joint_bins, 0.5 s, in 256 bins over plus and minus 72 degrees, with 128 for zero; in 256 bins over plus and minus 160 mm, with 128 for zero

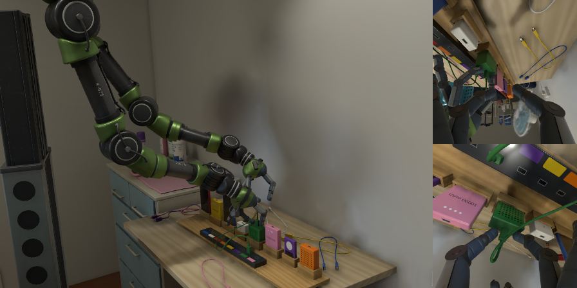R joints -19 9 60 -62 -36 -70, 610 -90 107, 42 20 -89, -73 65 -20, 65, tips 0 -20 145, 12 104 128, -12 20 147. L joints -12 26 44 60 -24 156, 661 -29 170, 7 -63 -78, 99 -4 12, 66, tips 0 21 145, 12 -103 128, -12 -22 146. Torso joints 830. Base. Camera 161 -1550 748, 21 95 -23, 97 -23 -5

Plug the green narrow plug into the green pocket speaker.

127 129 130 134 120 126 136 128 128 128 128 128 128 128 131 126 128 128 129 128 128 128 135 128 128 128 128 128 128 128 128 128 128 128 128 128
